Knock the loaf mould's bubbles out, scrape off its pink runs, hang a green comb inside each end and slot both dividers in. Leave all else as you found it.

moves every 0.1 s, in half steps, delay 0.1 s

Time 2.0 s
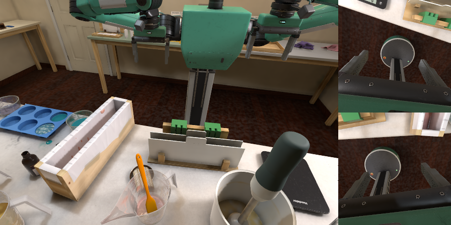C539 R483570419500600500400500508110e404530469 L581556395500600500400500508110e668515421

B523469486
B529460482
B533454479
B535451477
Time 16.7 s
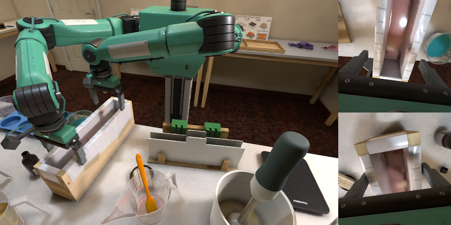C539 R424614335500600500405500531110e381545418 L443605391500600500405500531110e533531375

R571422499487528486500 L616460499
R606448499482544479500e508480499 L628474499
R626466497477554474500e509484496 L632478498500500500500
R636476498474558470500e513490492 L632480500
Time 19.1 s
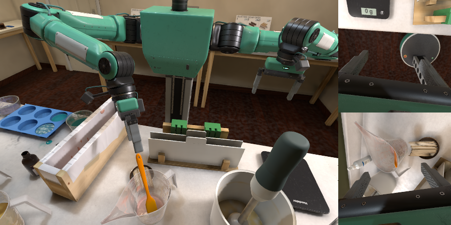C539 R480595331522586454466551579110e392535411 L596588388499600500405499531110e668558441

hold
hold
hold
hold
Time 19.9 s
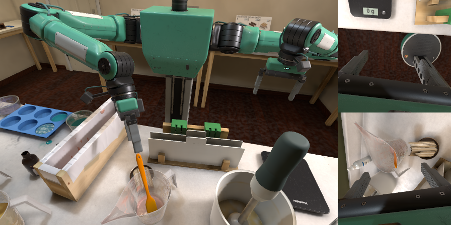C539 R479595331522586454466551579110e392535411 L597588387500600500405500531110e668558442

hold
R506516499500500498460
R509534494500500498460
R508538488500500500460
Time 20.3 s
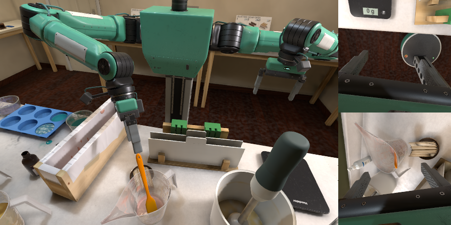C539 R480598331523586454466551579100e392537410 L597588388500600500405500531110e668558442

R508532486498500500460
R508530486500500500466
R506530487
R506530487
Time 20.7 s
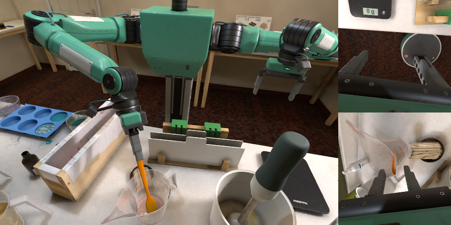C539 R482604328523586454466551579036e395540408 L597588387500600500405500531110e668558441

R504526489
R503514493
hold
hold
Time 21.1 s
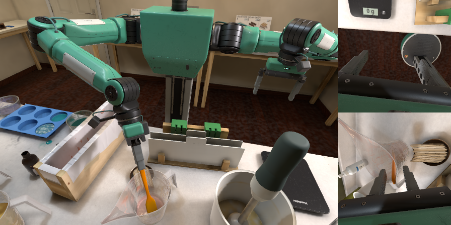C539 R484610325523586454466551579036e397544405 L597588387500600500405500531110e668558442

hold
R498498502498500500464
R498498502
hold
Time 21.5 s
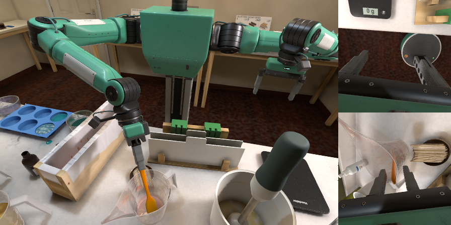C539 R484610325523586454466551579028e397544405 L597588387500600500405500531110e668558442

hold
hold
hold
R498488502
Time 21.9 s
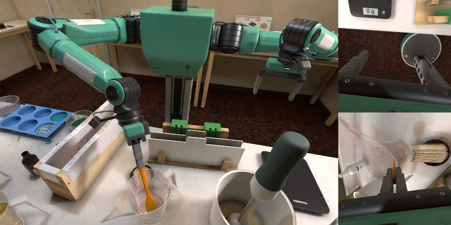C539 R484610325523586454466552579006e397544405 L597588387500600500405500531110e668558442

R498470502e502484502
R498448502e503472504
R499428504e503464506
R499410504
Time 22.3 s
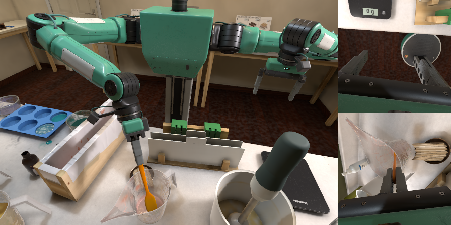C539 R483604325522586454466551579008e397540406 L597588387500600501405500531110e668558441

R498396502
R498388500
R498386502
R483398505505494505500
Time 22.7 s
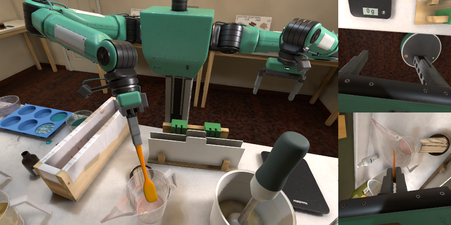C539 R483583325522586454466552579006e397531409 L597588387500600500405500531110e668558442

R451422509513482514500
R421448512520468521500
R399472514525460528500
R389484514528456531500
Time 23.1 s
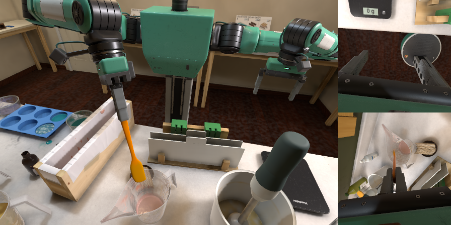C539 R474566326519591464451541577006e396524412 L597588387500600500405500531110e668558441

R387488517528454533500e506488501
R387488517528454533500
R387486517528454533500
R389488514526456532500
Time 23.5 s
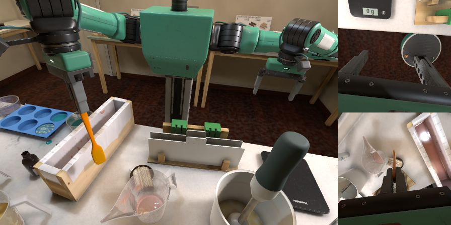C539 R448562329502600491418507557006e396522413 L597588387500600500405500531110e668558442

R396492511524458530500
R418504509519468525500
R452520507511482516500
R481524506
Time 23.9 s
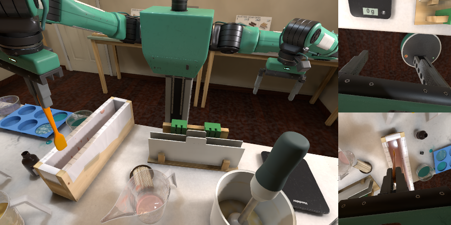C539 R430562330485599504407485534006e397521412 L596588387500600500405500531110e668558442

R492514503500498502500
hold
hold
hold
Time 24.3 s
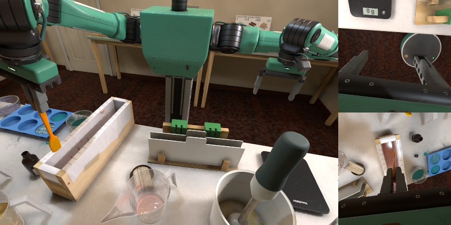C539 R427565331482598506407481531006e397523412 L597588387500600500405500531110e668558442

hold
hold
R498500502
hold
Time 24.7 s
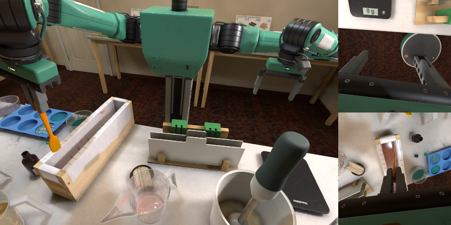C539 R427565331482598505407481531006e397523412 L597588387500600500405500531110e668558442

hold
hold
R494524503
R491550504498500500500
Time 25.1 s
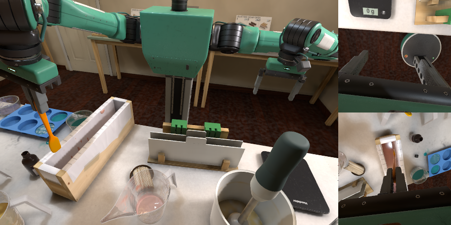C539 R427565330482598505407481531006e397523412 L597588387500600500405500531110e668558442

R487570504498498500500e482526501
R487574504496498501500
R487570506
R485558507
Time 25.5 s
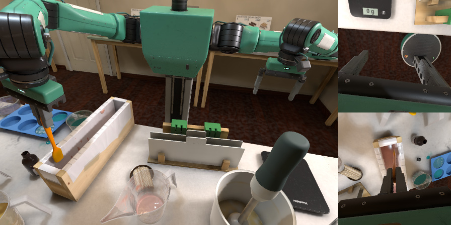C539 R425579331481598504407481530006e393528413 L596588387500600500405500531110e668557442

R481534509
R479514516498500500500
R492502544
R509502574 L497496505
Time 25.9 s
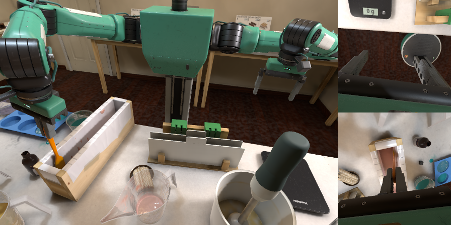C539 R422588333483599501406483530007e386532417 L597588387500600501405500531110e668558442

R520502590
R523502593505500503500
R523502591e477488529
R523502591e481484528
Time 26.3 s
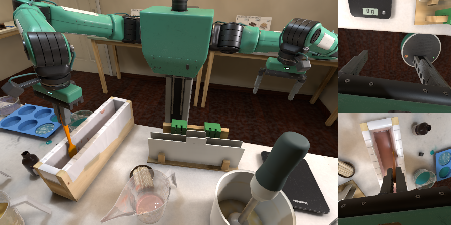C539 R427589351483599500406484530007e377531425 L597588388500600500405500531110e668558442

R525500591
R521502580
R500502520
R478504457
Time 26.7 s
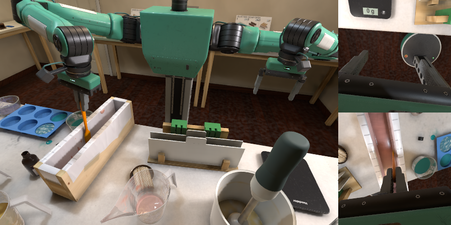C539 R432589366483598500406483530007e373529430 L597588387500600500405500531110e668558442

R467508421
R466508413
R466506415
R467504419e543502458
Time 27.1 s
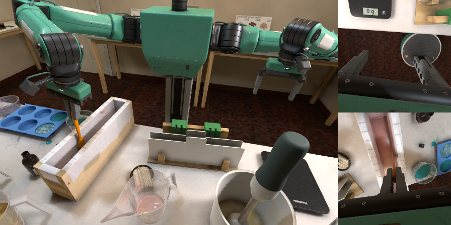C539 R428591352484599503406484530007e378532424 L597588387500600501405500531110e668558441

R465504419
R468496423
R477466451
R490436488
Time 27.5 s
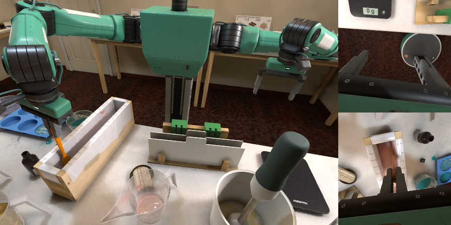C539 R422592334484599503406484530007e386534416 L597588388500600500405500531110e668558442

R505442538
R518470578
R523488593
R524492595e472484534
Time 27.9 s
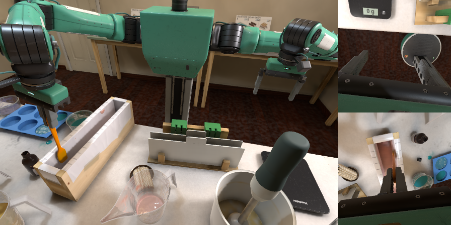C539 R424583339483599500406483530007e383529420 L597588387500600500405500531110e668558442

R525494593e476482533
R525494593
R525494595
R526492597
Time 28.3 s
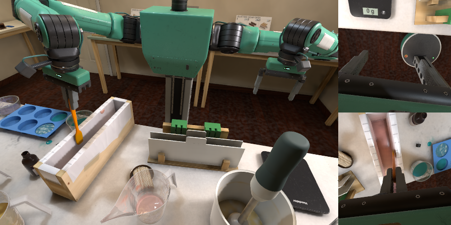C539 R430582361483598500406483530007e375526430 L597588387500600501405500531110e668558442

R526492597
R525492595e488488523
R525492593e490484522
R525492593e491486520
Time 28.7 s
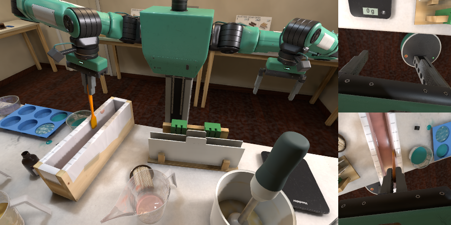C539 R436581378483598500406483530007e371525435 L596588387500600500405500531110e668558442

R525494595e493488518
R521494584e496488513
R502494520e504494497
R479498453e511504480
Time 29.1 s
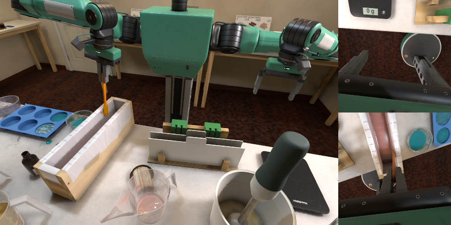C539 R442580396483598500406483530007e369523441 L597588387500600500405500531110e668558441

R466500415e515508471
R467500419e515506473
R489498486e506498491
R512496557e496490511
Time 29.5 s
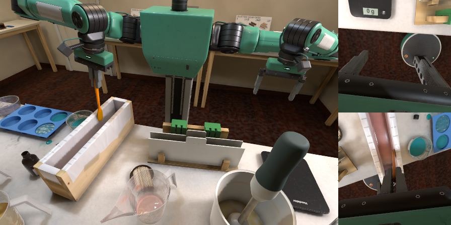C539 R437580382484599504406483530007e371524436 L597588387500600501405500531110e668558441

R525496595e491486520
R522496589
R502498520
R478500449
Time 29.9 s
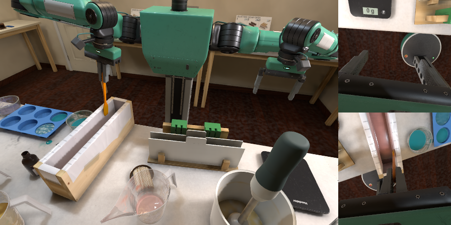C539 R442579397483598500406483530007e369523441 L597588388500600500405500531110e668558442

R466502413e517506470
R467500421e514502477
R490498488e507496493
R512496557e496492511
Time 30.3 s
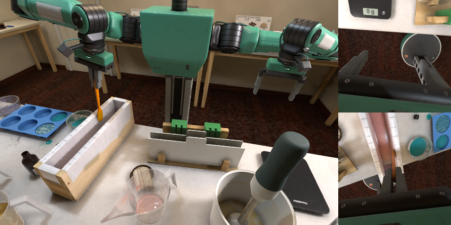C539 R437580382484599504406483530007e371524436 L596588387500600501405500531110e668557441

R525494593e493488518
R522496587e496490513
R500498520e504496497
R478500449e511504480
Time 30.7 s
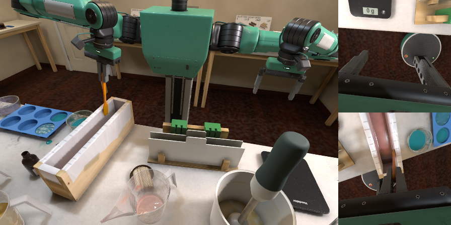C539 R442579396483598500406483530007e369523441 L597588388500600500405500531110e668558442

R466502413e517506470
R470496416501498504500
R502472453497494505500
R535450492497486505500
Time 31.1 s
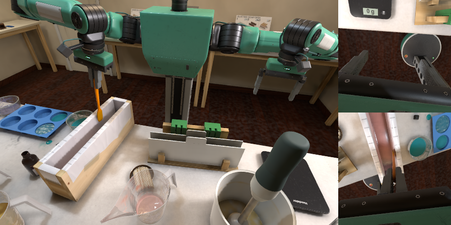C539 R437580382483599504406483530007e371524436 L596588387500600501405500531110e668558441

R546442520498478502500
R540446531500472500500
R528458531500468498500
R521472529500468498500e505484505
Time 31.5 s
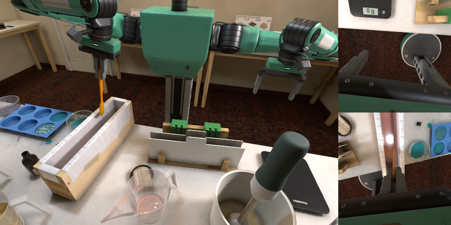C539 R446569383481598500403481516006e376519433 L597588388500600500405500531110e668558442

R519480527500468500500
R519480525500470500500
R511488516500482500500
hold
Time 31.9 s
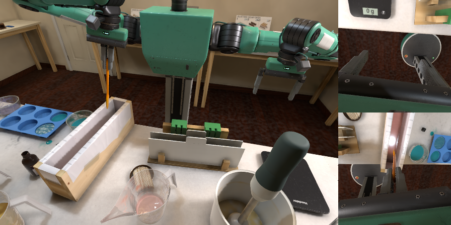C539 R451563389482598494402481490006e377516434 L596588387500600500405500531110e668558441

hold
hold
hold
R484512479500510500500
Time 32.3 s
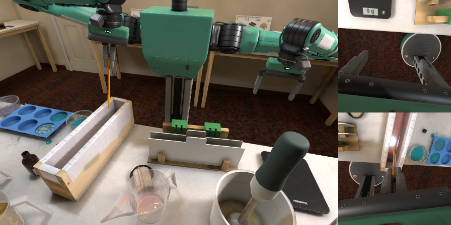C539 R451563389482598494402481490006e377516434 L596588387500600500405500531110e668558441

R469526453500520500500
R458536435500526500500
R452540427500528500500e501522484
R452540427500528500500e505520481
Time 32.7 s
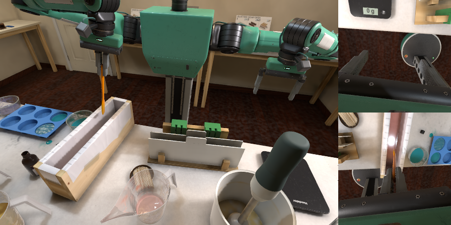C539 R445568380481598497402481502006e377520432 L597588387500600500405500531110e668558441

R455540429498528502500e508522478
R455538433498528502500e512522475
R458532438498526500500
R461520464498516500500
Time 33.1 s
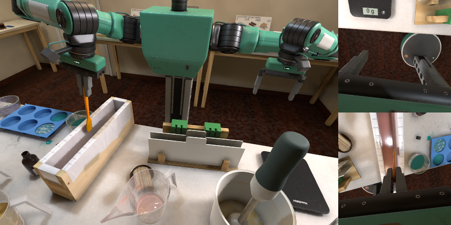C539 R436577364481598502404481522006e378524427 L596588387500600500405500531110e668558442

R465510486498506500500
R469500475498502500500
R469498451
R470500436
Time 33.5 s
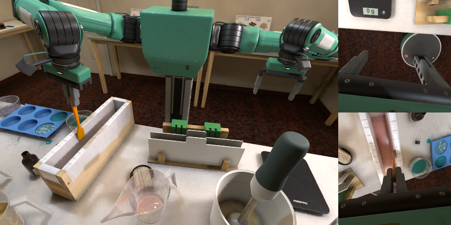C539 R429580356484599503406483530007e377527426 L597588388500600500405500531110e668558442

R475500442
R490498490
R508496543e491486516
R516496574
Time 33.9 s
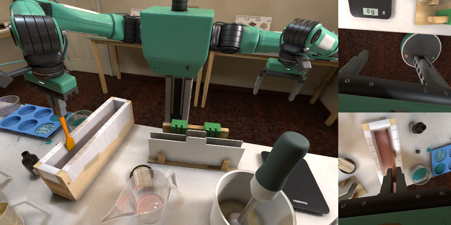C539 R426581347483598502406483530007e379528424 L597588387500600501405500531110e668558441

R519492572
R527476534
R535456492
R530442464
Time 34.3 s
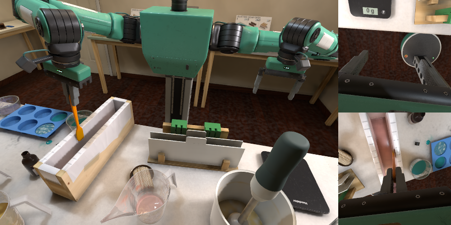C539 R430578357482598501406482530007e378526427 L596587388500600500405500531110e668558442

R520438454
R511442451
R507454452
R503474471
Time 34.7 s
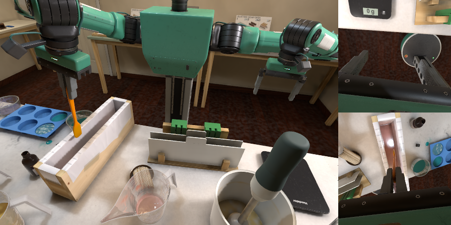C539 R436566347481598503407481530006e388521420 L597588387500600501405500531110e668558441

R501492492
R498498502
hold
R502498502500502498500
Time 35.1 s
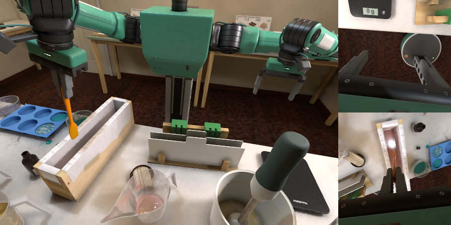C539 R436563343481598503407481530006e391520417 L596588387500600500405500531110e668558441

R525496493492514491500e509496494
R552494482485526482500
R575496474479536475500
R586504468475544472500
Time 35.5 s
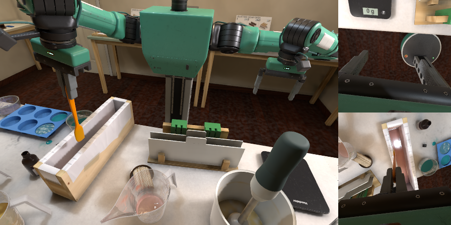C539 R442562341488599499409489540006e393519416 L596588387500600500405500531110e668558442

R589508465474546470500
R589508465474546470500
R589506465472546471500e519506484
R589504465472546469500e522500486
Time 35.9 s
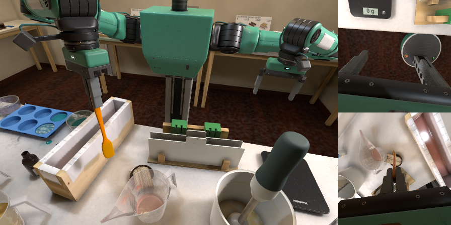C539 R462564333505598482428516568006e396522413 L597588387500600500405500531110e668558442

R585510466472546471500
R578522470475542474500
R549548481485526482500
R519572494492510491500
